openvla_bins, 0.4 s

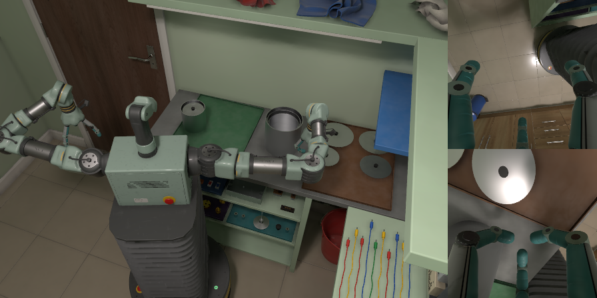R 383 14 1676, 2 68 73, -42 67 -61, 28, tips 0 -22 132, 19 11 132, -19 11 132. L -633 -64 1633, 3 68 74, 100 -2 -2, 142, tips 0 82 147, 71 -41 147, -71 -41 147. Base. Camera 1351, -3 -68 -74

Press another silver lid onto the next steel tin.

184 131 164 128 128 128 50 128 128 128 128 128 128 128 128 128 128 128 128 128 128 128 255 128 128 128 128 128 128 128 128 128 128 128 128
